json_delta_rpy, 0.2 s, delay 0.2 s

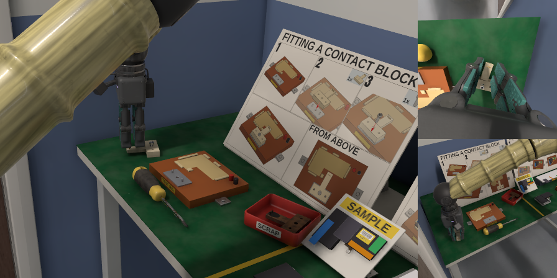R 774 35 42, 0 -1 -100, 61 80 0, 27. Base. Camera 48 -749 529, 72 56 -42, 63 -78 4

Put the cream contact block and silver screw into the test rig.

{"arm": {"position": {"x": 0.5, "y": -0.5, "z": -6.4}}}
